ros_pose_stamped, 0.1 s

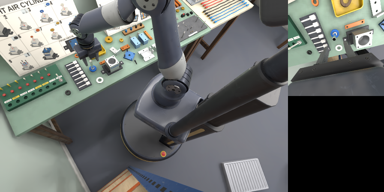R 475 80 912, 1 0 -100, -39 -92 -1, 50. Base. Camera 76 396 1608, 10 -40 -91, -85 -52 13
pose: {position: {x: 0.4751, y: 0.0802, z: 0.9116}, orientation: {x: -0.979, y: 0.202, z: -0.004, w: 0.002}}
gripper: {position: 0.0501}
base: {forward: 0.0000, left: 0.0000, turn_left: 0.000}

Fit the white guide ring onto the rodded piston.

pose: {position: {x: 0.4412, y: 0.0968, z: 0.8980}, orientation: {x: -0.980, y: 0.197, z: -0.004, w: 0.002}}
